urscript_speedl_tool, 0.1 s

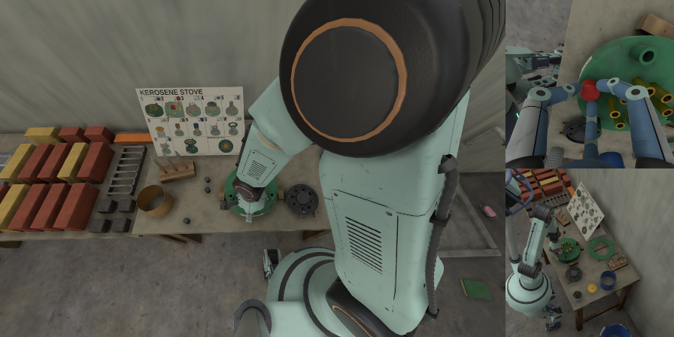R -4 659 185, 0 100 0, 15 0 99, 30, tips 0 -22 145, 22 8 145, -19 15 146. Base. Head 0 62. Camera 746, 0 89 46, 100 0 0

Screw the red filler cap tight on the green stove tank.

speedl(in_tool([-0.028, 0.059, -0.101, 0.00, 0.00, -0.08]), a=5)
rq_move(198)
set_thumb([0.000, 0.000, 0.000])
set_index([0.000, 0.000, 0.000])
set_middle([0.000, 0.000, 0.000])
set_base([0.000, 0.000, 0.00])
set_head([0.00, 0.00])
